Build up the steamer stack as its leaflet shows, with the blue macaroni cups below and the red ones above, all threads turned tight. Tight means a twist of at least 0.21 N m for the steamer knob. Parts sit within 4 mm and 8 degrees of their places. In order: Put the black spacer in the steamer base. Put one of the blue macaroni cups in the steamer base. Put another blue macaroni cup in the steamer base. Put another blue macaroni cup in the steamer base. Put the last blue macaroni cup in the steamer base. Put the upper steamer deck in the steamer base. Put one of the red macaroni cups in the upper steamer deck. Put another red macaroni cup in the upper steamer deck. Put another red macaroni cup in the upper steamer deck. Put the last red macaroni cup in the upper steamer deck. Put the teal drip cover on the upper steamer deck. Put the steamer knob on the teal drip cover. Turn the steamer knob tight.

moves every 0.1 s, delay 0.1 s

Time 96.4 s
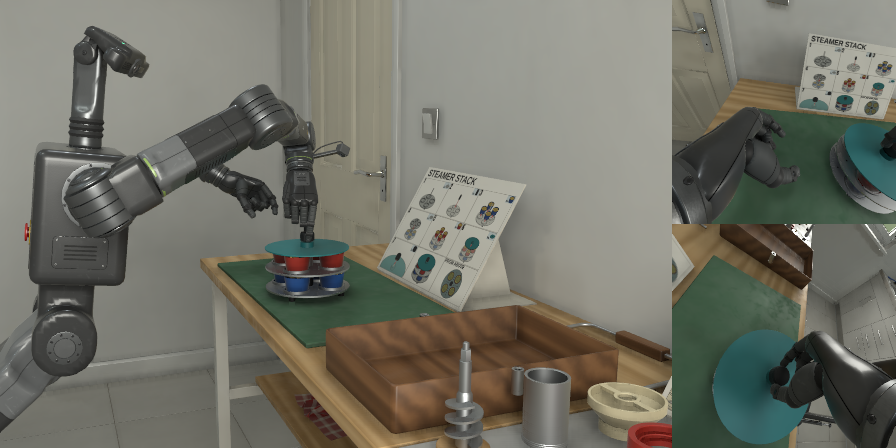C510 R483573646498599514510514401019t515522624i516568625m506545563r490542556l478542551e463508591 L453570700545572447424500436033t515486624i515420625m507457574r490460566l478461559e341560736

Rt501497500i500503500
hold
R499498498500494500500t500499500i500502500m500499505r500498503l500499501e503503497
R500498499500480500500m500499506r500498506l500498505e506504492
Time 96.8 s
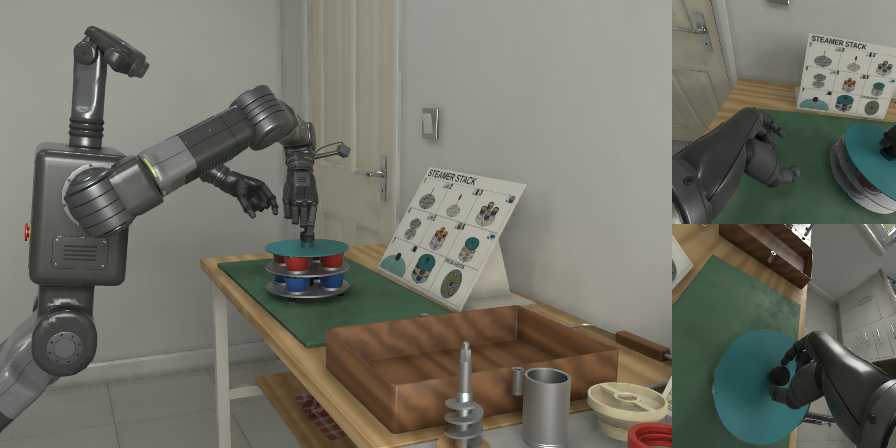C510 R483574646498599513511513401023t516520624i515571625m506545563r490542556l478542551e463508591 L453570700545572447424500436033t515486624i515420625m507457574r490460566l478461559e342560736

R501499500501466500500m500500506r500500505l500499504e504496488
R501499500501453500500i499501500m500500506r500500503l501499506
R500498500500444500500m500499505r500500502
R500499500500441500500m500499504r500500502l501499503
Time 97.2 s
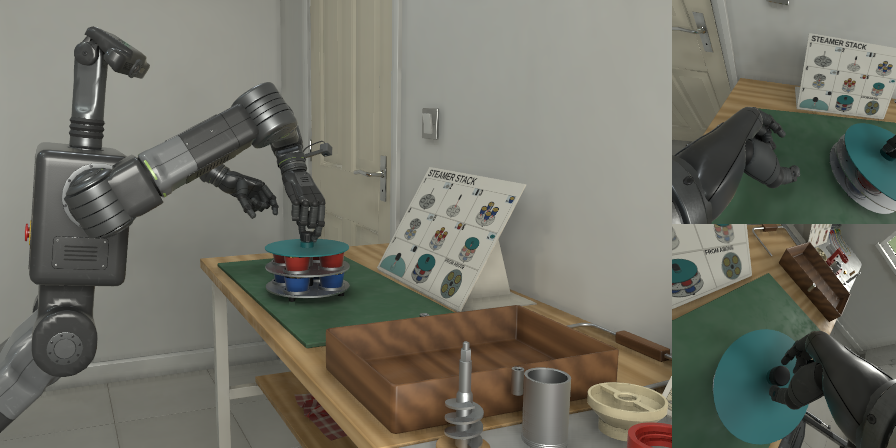C510 R483573646490599511563514424024t516520625i515573625m506544571r490541562l478540557e466507585 L453570700545572447424500436033t515486624i515420625m507457574r490460566l478461559e342560736

R500499500500441500500r500500502l500500502
R499499500500441500500r500500502e511501463
R498499501501441500500r500500502
R498499501501442500500e512512463
